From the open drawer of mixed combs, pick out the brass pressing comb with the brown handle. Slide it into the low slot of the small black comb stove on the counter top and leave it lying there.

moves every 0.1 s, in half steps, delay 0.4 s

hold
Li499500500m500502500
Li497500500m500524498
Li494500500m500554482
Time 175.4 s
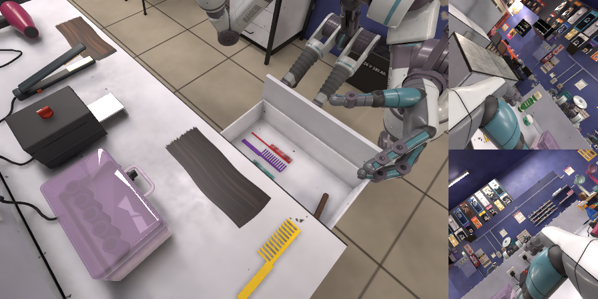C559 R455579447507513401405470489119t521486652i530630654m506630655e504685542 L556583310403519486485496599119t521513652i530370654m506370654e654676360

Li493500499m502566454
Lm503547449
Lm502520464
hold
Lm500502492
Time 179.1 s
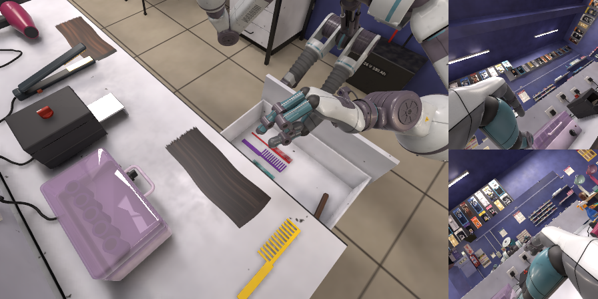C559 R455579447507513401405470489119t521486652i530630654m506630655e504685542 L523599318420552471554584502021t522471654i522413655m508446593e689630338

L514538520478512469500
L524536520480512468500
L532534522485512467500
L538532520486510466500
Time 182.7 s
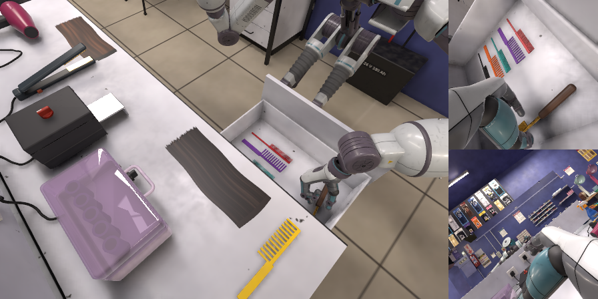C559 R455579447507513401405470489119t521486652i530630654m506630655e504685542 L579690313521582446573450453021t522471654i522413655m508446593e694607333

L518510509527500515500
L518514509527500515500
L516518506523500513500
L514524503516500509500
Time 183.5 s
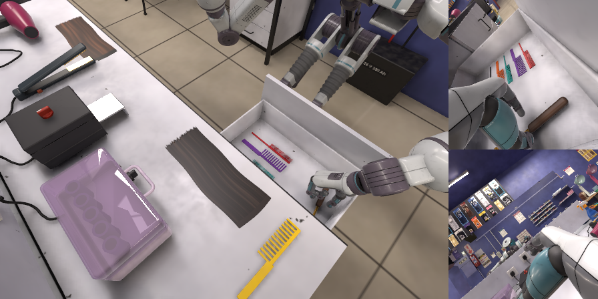C559 R456579447507513401405470489119t521486652i530630654m506630655e504685542 L584695318505597475580481442021t522471654i522413655m508446593e703602338

L500500500
hold
L501504502
L502508503
L503510505
L503510505
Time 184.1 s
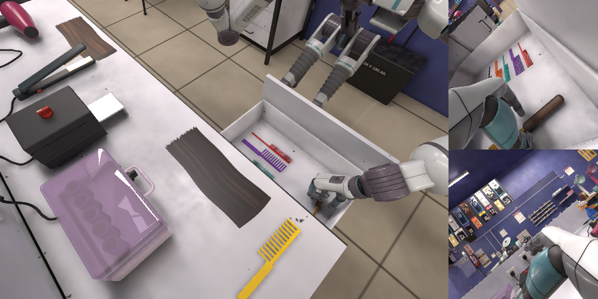C559 R455579447507513401405470489119t521486652i530630654m506630655e504685542 L586698318505597477580482442021t522471654i522413655m508446593e704603338

L502510503502502499500
L499510503e495498496
L499510503
L500500500
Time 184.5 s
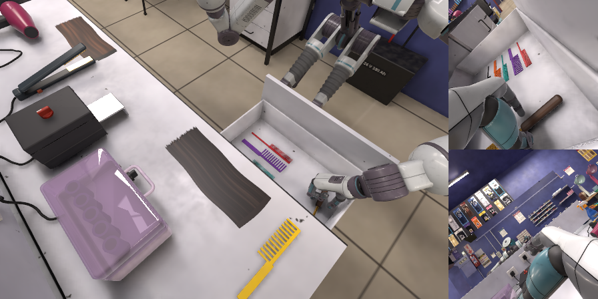C559 R455579447507513401405470489119t521486652i530630654m506630655e504685542 L586699318505597477580482442021t522471654i522413655m508446593e704603338

hold
L502500499i500498500
Li500499500
hold
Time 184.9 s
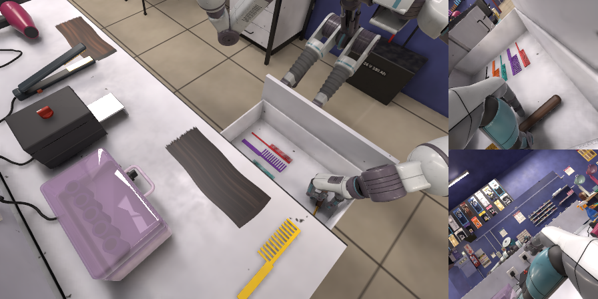C559 R455579447507513401405470489119t521486652i530630654m506630655e504685542 L586701319505597478579483441021t522471654i522414655m508446593e703603338

hold
L500502500501500502500t500497500i500501500
L500502500502500503500t500493500i501505500
Li500505500
L502504499502500503500i500505500
Lt500497499
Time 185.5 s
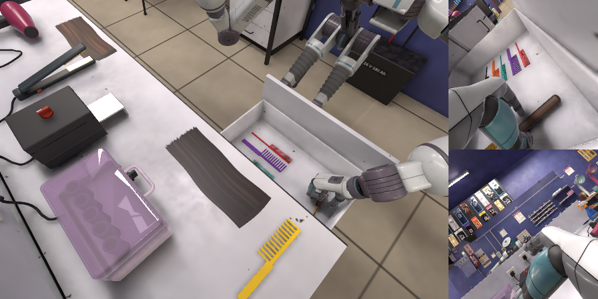C559 R455579447507513401405470489119t521486652i530630654m506630655e504685542 L586701319505597478579483441022t522471654i522413655m508446593e704603338

L502504499501500502500t501489497i502511498m500500497
Lt501482495i503518495m500501496
Lt501485496i502515496m500500496
Lt499506501i499496501m500500503
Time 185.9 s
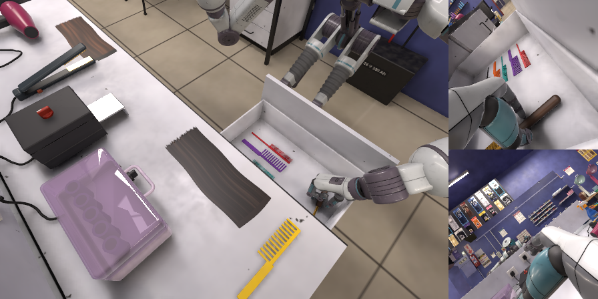C559 R455579447507513401405470489119t521486652i530630654m506630655e504685542 L586701319502598479580486441013t522465654i523417655m508446593e704602338

Lt500494498i501507498m500500502
Lt502481493i504520493m500500498
Lt503469488i505530488
Lm500500496
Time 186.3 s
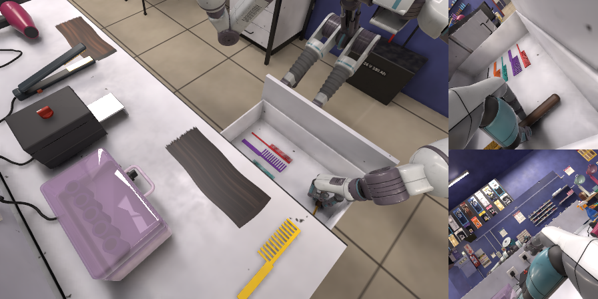C559 R455579447507513401405470489119t521486652i530630654m506630655e504685542 L587701319502598480580486441004t522459652i524423654m509446589e704602338

Lm500500496
Lt504471489m500500496
Lm500500496
hold
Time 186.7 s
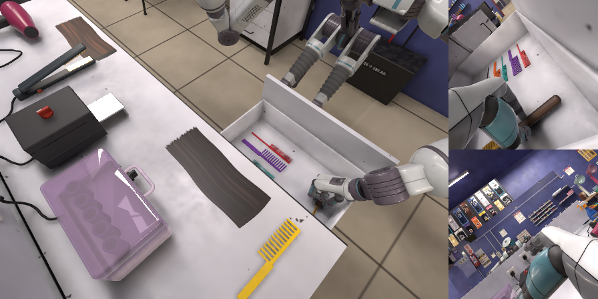C559 R455579447507513401405470489119t521486652i530630654m506630655e504685542 L587701319502598480580486441003t521459652i524425654m509446588e704602338

Lm500500496
L496492498
L489476495
L485458496t505472489m500499498
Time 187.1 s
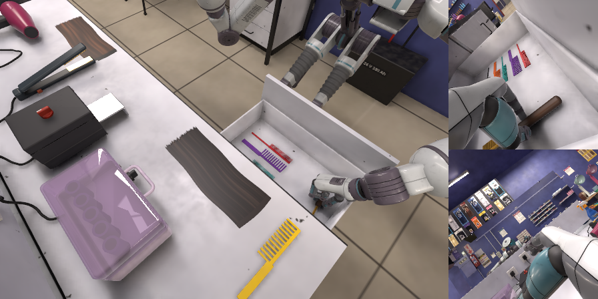C559 R455579447507513401405470489119t521486652i530630654m506630655e504685542 L587701319502598480580486441003t521458652i524424654m509446583e704602338

L486444500
L488432508
L496426519
L503424532
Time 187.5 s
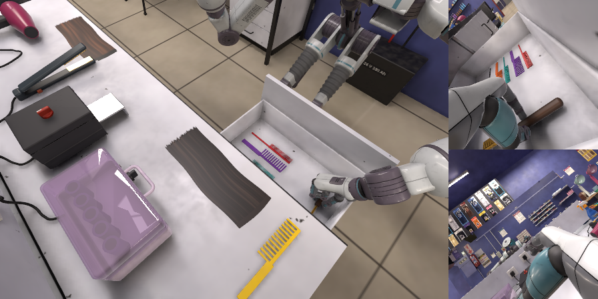C559 R455579447507513401405470489119t521486652i530630654m506630655e504685542 L585698318502598480580486441003t520458652i524424654m509446580e704602338

L506424537
L507434534
L507452524
L505472514t507472489
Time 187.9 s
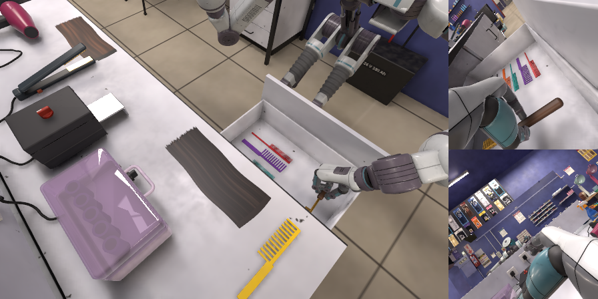C559 R455579447507513401405470489119t521486652i530630654m506630655e504685542 L583684321502598479580486441003t520458652i524424654m509445579e706599339

L501488504
hold
hold
hold
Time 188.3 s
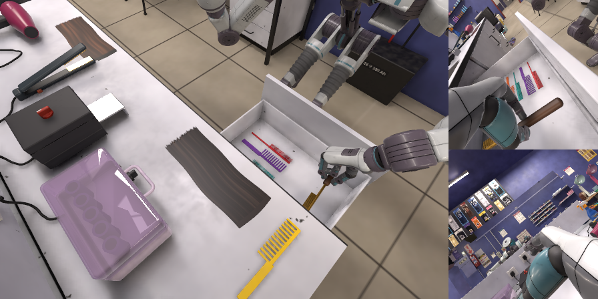C559 R455579447507513401405470489119t521486652i530630654m506630655e504685542 L585671328502598479580486441003t520458652i524424654m509445579e710594341

L495484506497500502500
L489464515493500505500
L481440525490502510500
L474424533486504512500
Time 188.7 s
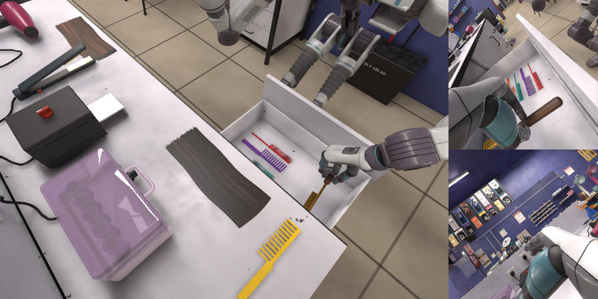C559 R455579447507513401405470489119t521486652i530630654m506630655e504685542 L585670328502598480580486441003t521458652i524424654m509445579e710593342

L468414539486504512500
L466410538485504513500
L464410539486504515500
L464412539486506515500
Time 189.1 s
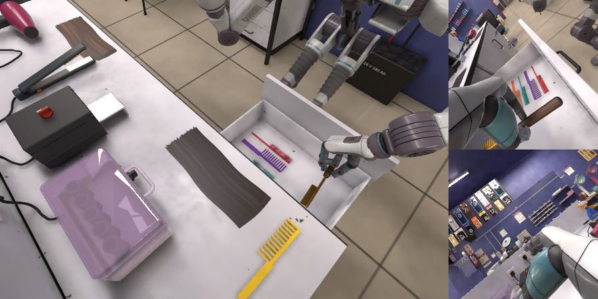C559 R455579447507513401405470489119t521486652i530630654m506630655e504685542 L581661331497596474580487441003t521458652i524424654m509445579e712591342

L459414540487506513500
L455414541489506515500
L451418541491506516500
L445424540491508516500e454508468
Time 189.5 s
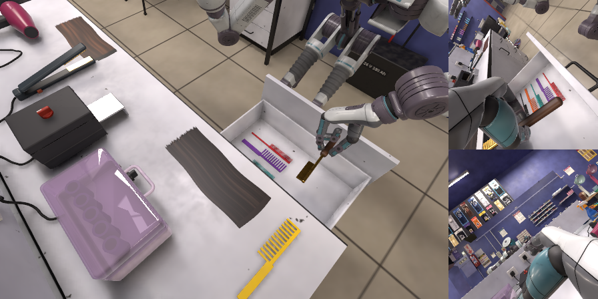C559 R455579447507513401405470489119t521486652i530630654m506630655e504685542 L574641339487592464579488440003t521458652i524424654m509445579e712589342

L434434538493508515500
L423442536496506512500
L414456530498506511500t507472489
L405468524500506510500
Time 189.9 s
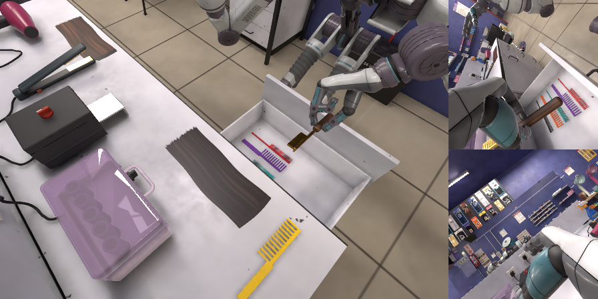C559 R456579447507513401405470489119t521486652i530630654m506630655e504685542 L563623348475587457578491437003t521458652i524424654m509445579e706591338

L400480520500504507500e384522458
L397490520502504506500
L396496515502504506500
L397500513503504505500
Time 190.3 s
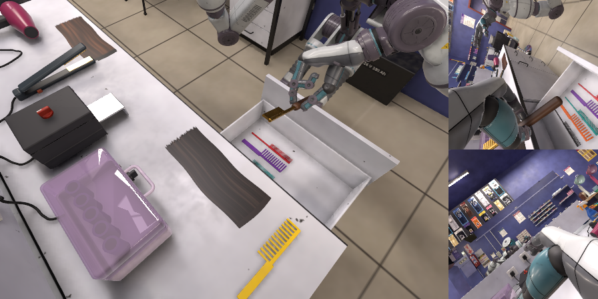C559 R455579447507513401405470489119t521486652i530630654m506630655e504685542 L546612355466583456575496434003t522458652i524424654m509445579e687595328

L397500513503504505500
L395502514503502505500
L395504514503502505500e397512498
L397502513503504505500e400508503
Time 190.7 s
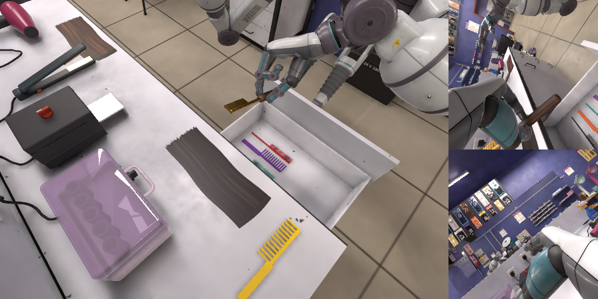C559 R455579447507513401405470489119t521486652i530630654m506630655e504685542 L523610359462583459573500432003t523458652i524424654m509445579e662601321

L397502513e401510507
L396504515502502503500e406510511
L399508523506502501500e406508516
L404510527506502498500e404504520
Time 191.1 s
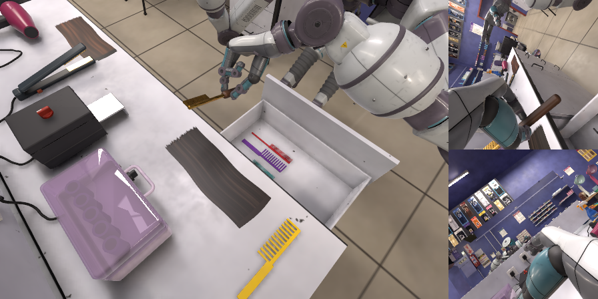C559 R455579447507513401405470489119t521486652i530630654m506630655e504685542 L500610362459583462572503430003t523458652i524424654m509445579e638605319

L407514530505500494500e400498525
L408516536506500491500e401496529
L413518543505500489500e404496534
L417522545506500488500e405494538
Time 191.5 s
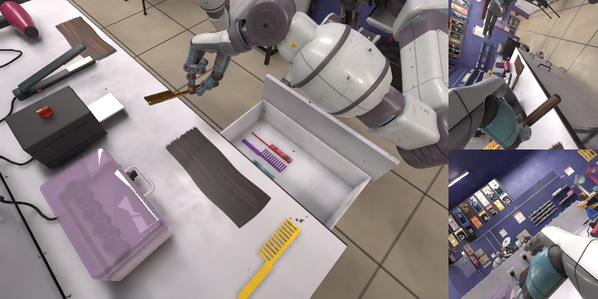C559 R455579447507513401405470489119t521486652i530630654m506630655e504685542 L478611367458584466570506429003t523458652i524424654m509445579e616606322

L421524547507498485500e407490542
L425526549508498483500e408488546
L430526550508498483500
L435522547506498484500
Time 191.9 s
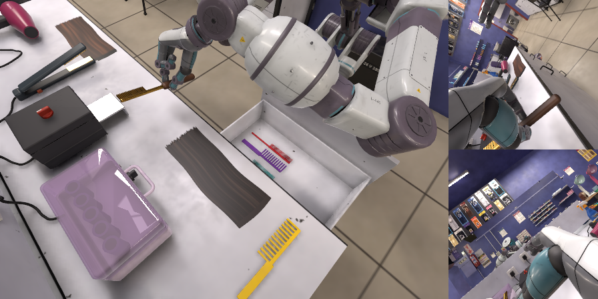C559 R455579447507513401405470489119t521486652i530630654m506630655e504685542 L459615376466589470570503429003t523458652i524424654m509445579e594605328

L452516536505498487500
L468510524504498492500
L485506510
hold
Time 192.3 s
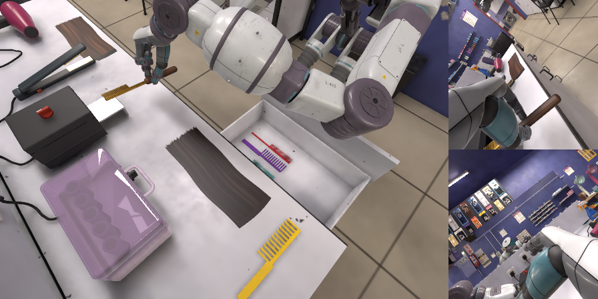C559 R455579447507513401405470489119t521486652i530630654m506630655e504685542 L444621386478594475572498430003t523458652i524424654m509445579e574603338

hold
hold
hold
hold
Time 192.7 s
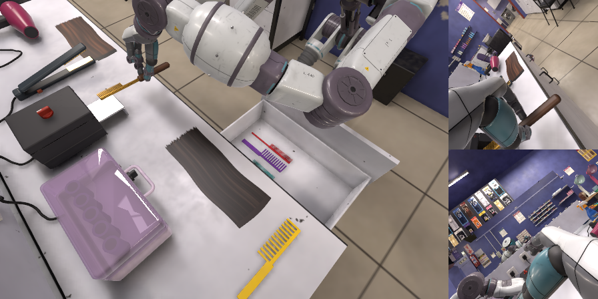C559 R455579447507513401405470489119t521486652i530630654m506630655e504685542 L438623391484596477572495431003t523458652i524424654m509445579e564602345

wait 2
L489502488503502498500
L477504477507504493500
L466508472508504490500
L462508470508504490500
L461506468507504493500
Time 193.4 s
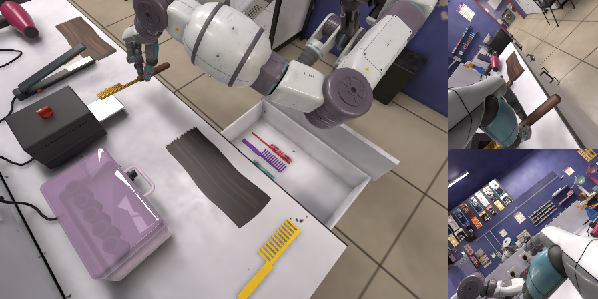C559 R455579447507513401405470489119t521486652i530630654m506630655e504685543 L438623391483596477572496431003t523458652i524424654m509445579e564602345

L462504466505502497500e469482526
L463502464
L463500464
L462500466
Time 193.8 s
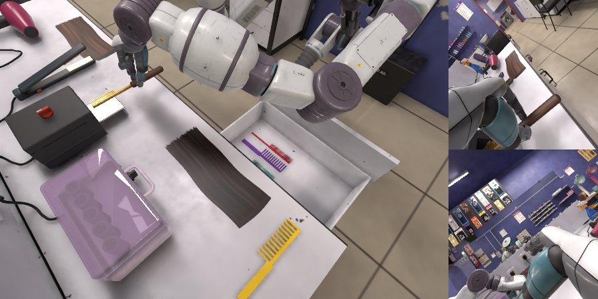C559 R455579447507513401405470489119t521486652i530630654m506630655e504685542 L432625386489598483570495428003t523458652i524424654m509445579e558601350

L461502464
L461502464
L461502464e467466537
L462500466498500501500e463452542
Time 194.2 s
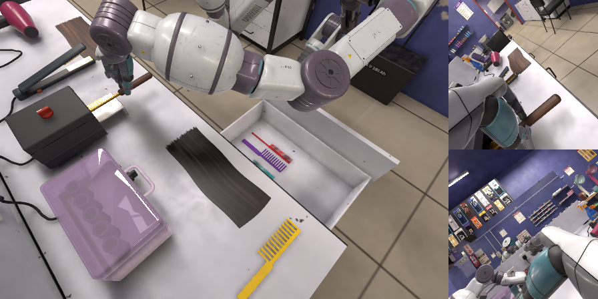C559 R455579447507513401405470489119t521486652i530630654m506630655e504685542 L424625378491599486569496428003t523458652i524424654m509445579e552598356

L465500466e461450549
L469498473e461456553
L475500478e462464555
L487498487
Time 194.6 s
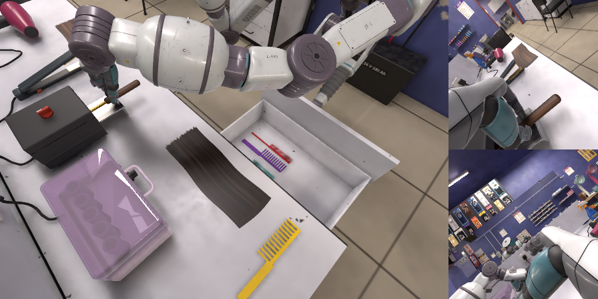C559 R455579447507513401405470489119t521486652i530630654m506630655e504685542 L415626370491599486569496428003t523458652i524424654m509445579e544592364

hold
hold
hold
hold
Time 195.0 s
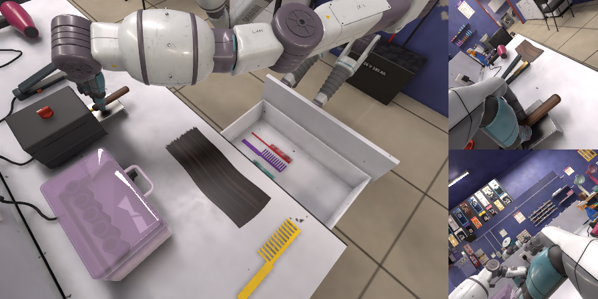C559 R455579447507513401405470489119t521486652i530630654m506630655e504685542 L409627364491599486569496427003t523458652i524424654m509445579e536583377

hold
L498500501
hold
L499498503
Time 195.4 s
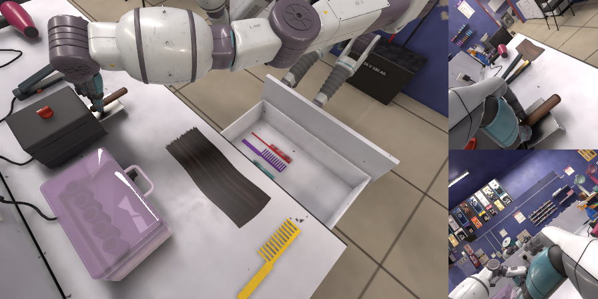C559 R456579447507513401405470489119t521486652i530630654m506630655e504685542 L408626363490598485569496428003t523458652i524424654m509445579e535582377

hold
hold
hold
L500502500
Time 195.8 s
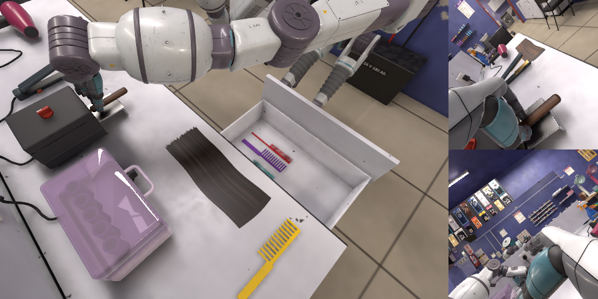C559 R455579447507513401405470489119t521486652i530630654m506630655e504685542 L408626363490598485569496428003t523458652i524424654m509445579e535582378

L500506500
L500508500
L500510500e495498503
L500510500e495496503
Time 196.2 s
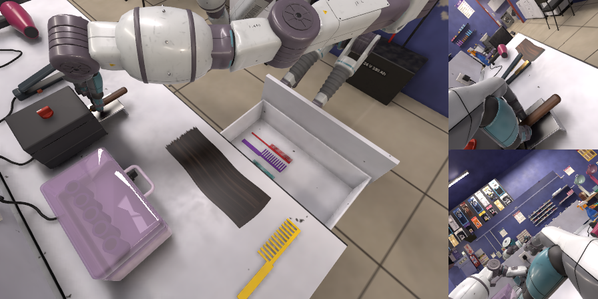C559 R455579447507513401405470489119t521486652i530630654m506630655e504685542 L408626364490598485569496428003t523458652i524424654m509445579e535582378

L500498500e500502500
hold
hold
hold
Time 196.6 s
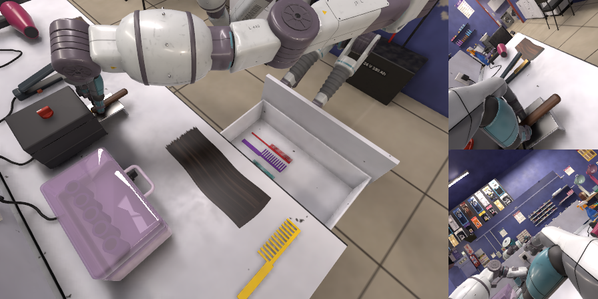C559 R455578447507513401405470489119t521486652i530630654m506630655e504685543 L408628364490598485569496428003t523458652i524424654m509445579e535583378

hold
hold
Lt503477492i504523491
L500500500t501491497i501509497
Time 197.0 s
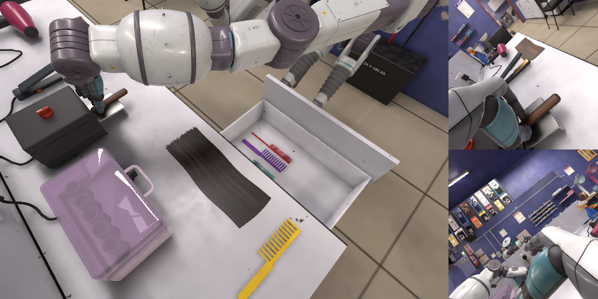C559 R455579447507513401405470489119t521486652i530630654m506630655e504685542 L408628363490598485569496428003t523458652i524424654m509445579e535583378

Lt500501500i499500500
Li499500500
Lt501501500i500499500
hold
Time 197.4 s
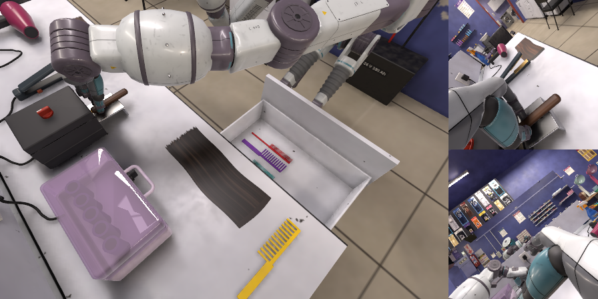C559 R455579447507513401405470489119t521486652i530630654m506630655e504685543 L408628364490598485569496428004t523458652i525424654m509445579e535583378

Lt500502500i500498500
Lt500508500i499493500m500501503
Lt499513501i498489500m500500507
Lt499510501i499492500m500499509
Li499496500m500500508
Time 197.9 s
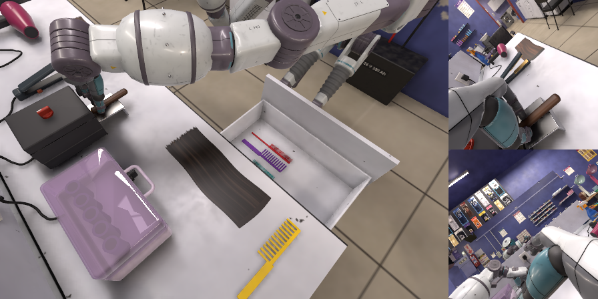C559 R455579447507513401405470489119t521486652i530630654m506630655e504685543 L408628364490598485569496428007t523461652i524421654m509445579e535583378

Lm500501506
L500498500m500500503
L506486505m500500503
L513470513
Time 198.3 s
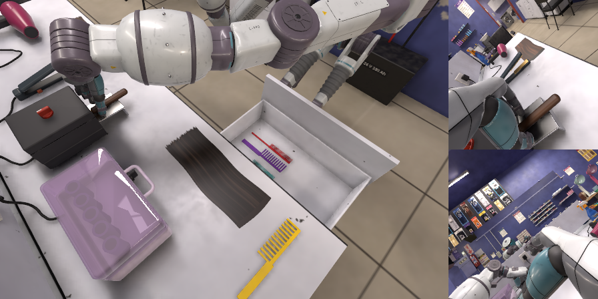C559 R455579447507513401405470489119t521486652i530630654m506630655e504685543 L408628364490598485569496428024t522472653i522411654m509445587e535583378

L522456519499500506500e543492432
L531448527500502510500
L540452531498504518500
L543460534498504526500
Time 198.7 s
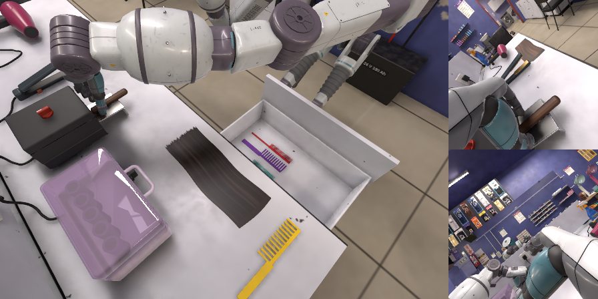C559 R455579447507513401405470489119t521486652i530630654m506630655e504685542 L409626364490598485569495428024t522473653i522411654m509445592e536583376

L544466535499504530500
L545466537497506531500e580520426
L546464539497506534500e578516434
L546464539497506534500
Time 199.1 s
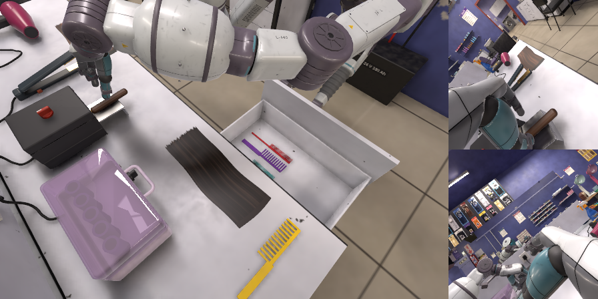C559 R455579447507513401405470489119t521486652i530630654m506630655e505685543 L415616370480596482568500427024t522473653i522411654m509446592e548583360

L545466537497506531500
L541472532498506528500
L533478526498504526500
L524484520498504518500
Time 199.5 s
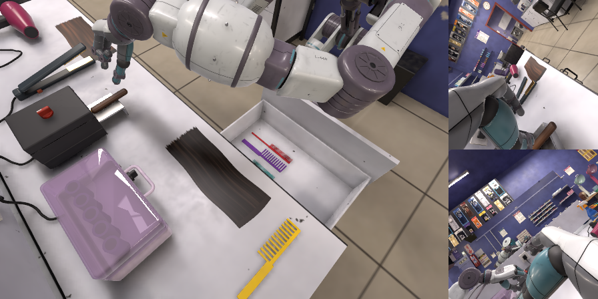C559 R455579447507513401405470489119t521486652i530630654m506630655e504685542 L424608378457588480564514424024t522473653i522411654m509446592e566586343

L513490513500502510500
hold
hold
hold
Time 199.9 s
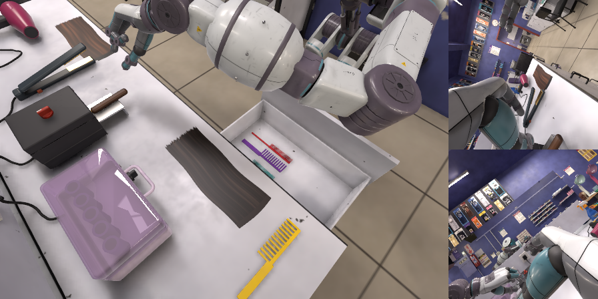C559 R456579447507513401405470489119t521486652i530630654m506630655e504685543 L431602385440577480558524422024t522473653i522411654m509446592e578591335

hold
hold
hold
hold
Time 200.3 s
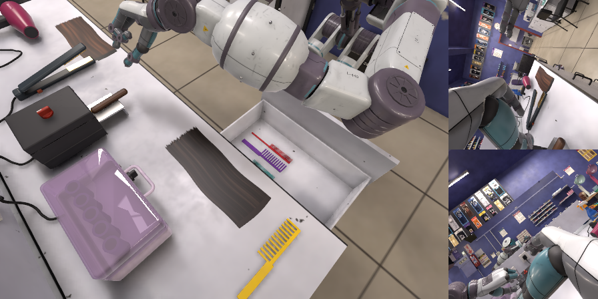C559 R455579447507513401405470489119t521486652i530630654m506630655e504685543 L432601386438576480557526422024t522473653i522411654m509446592e580592334

hold
hold
hold
hold
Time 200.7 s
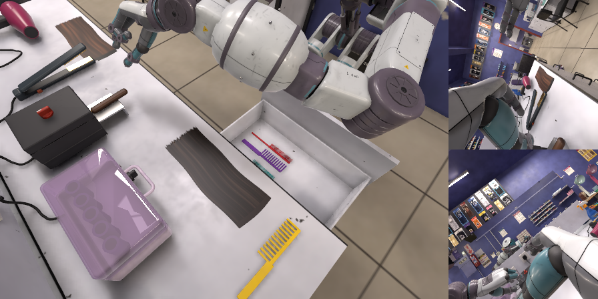C559 R455579447507513401405470489119t521486652i530630654m506630655e504685543 L432601386438576480557526422024t522473653i522411654m509446592e580592334

hold
hold
hold
hold
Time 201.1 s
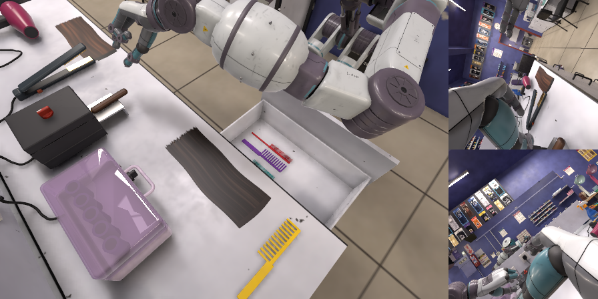C559 R455579447507513401405470489119t521486652i530630654m506630655e504685543 L432601386438576480557526422024t522473653i522411654m509446592e580592334

done
